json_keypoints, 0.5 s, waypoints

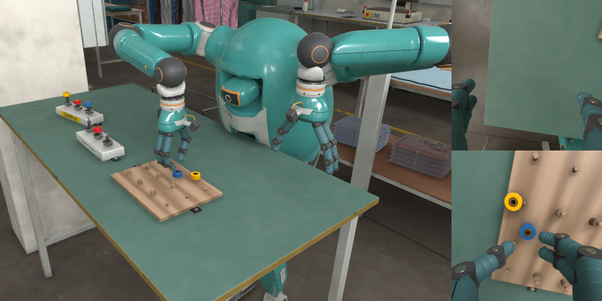R 466 49 58, -1 -1 -100, 99 17 -1, 30, tips 0 -24 145, 12 23 147, -12 23 147. L 352 362 139, 0 0 -100, 0 -100 0, 126, tips 0 75 145, 12 -74 147, -12 -74 147. Camera 1068 763 531, -67 -60 -43, -67 74 2
{"right": {"points": [466.7, 49.9, 178.3, 440.9, 45.0, 58.5, 490.6, 53.5, 58.1], "thumb": [0.0, -24.4, 145.3], "index": [11.5, 23.4, 146.8], "middle": [-11.5, 22.8, 146.8]}, "left": {"points": [352.3, 361.5, 259.1, 352.3, 288.5, 139.1, 352.2, 434.6, 139.1], "thumb": [0.0, 75.1, 145.4], "index": [11.5, -74.0, 146.6], "middle": [-11.5, -74.0, 146.6]}}

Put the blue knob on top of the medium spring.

{"right": {"points": [464.7, 57.2, 170.0, 439.8, 51.7, 50.1, 488.5, 62.9, 49.9], "thumb": [0.0, -23.8, 145.6], "index": [11.5, 24.0, 146.1], "middle": [-11.5, 22.7, 146.8]}, "left": {"points": [352.2, 361.1, 259.3, 352.2, 288.1, 139.3, 352.2, 434.2, 139.3]}}
